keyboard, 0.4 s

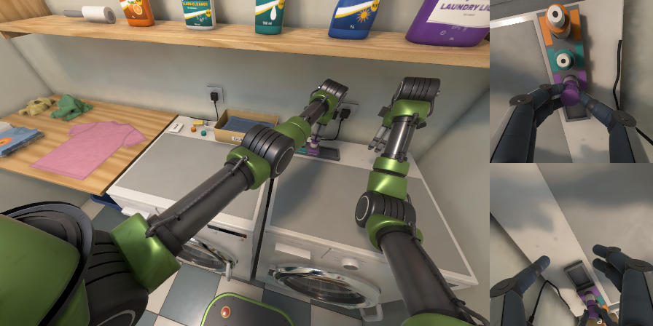R 506 444 528, 0 100 0, -62 0 -79, 64, tips 0 -41 145, 12 40 146, -12 39 146. L 318 492 624, 0 100 0, 50 0 86, 15, tips 0 17 144, 12 -17 146, -12 -15 146. Base. Camera 583, 0 73 69, 100 0 0

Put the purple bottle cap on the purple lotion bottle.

L> f6 s1 x15
